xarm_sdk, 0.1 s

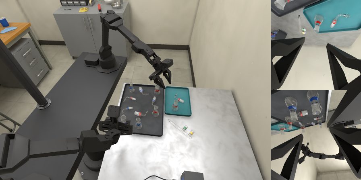R 363 -64 160, -7 83 -55, -100 -8 0, 62. L 554 212 166, 60 -34 -73, 48 88 -1, 52. Camera 566 -437 819, -21 64 -74, 97 25 -5
right.set_servo_cartesian([362.6, -64.0, 159.7, -179.5, 56.5, -84.9])
right.set_gripper_position(801)
left.set_servo_cartesian([553.5, 212.0, 166.4, -178.8, 43.2, 152.4])
left.set_gripper_position(665)

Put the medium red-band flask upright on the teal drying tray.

finish()
